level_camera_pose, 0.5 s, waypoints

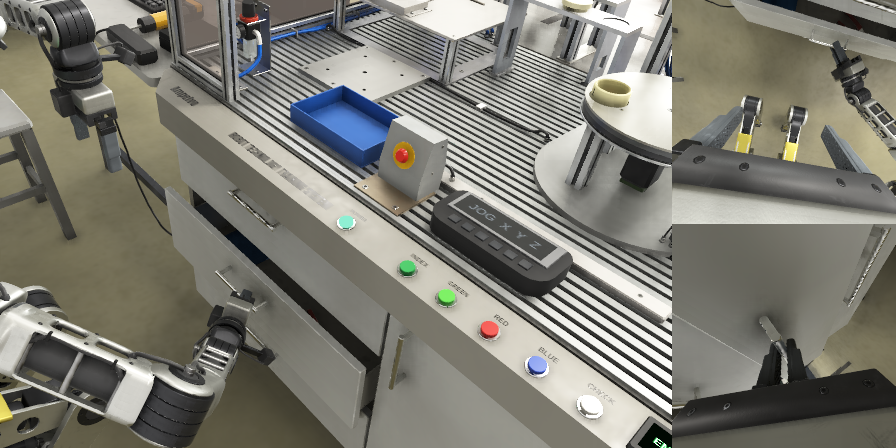R -134 907 812, 11 31 94, -30 92 -27, 10. L -362 552 815, 0 100 0, 67 0 -74, 110. Camera 1032, 4 65 76, 100 -6 0
R466727453511531594470592473010 L409638454500600500567500426110

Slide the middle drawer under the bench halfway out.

R449727437510532594470591472000
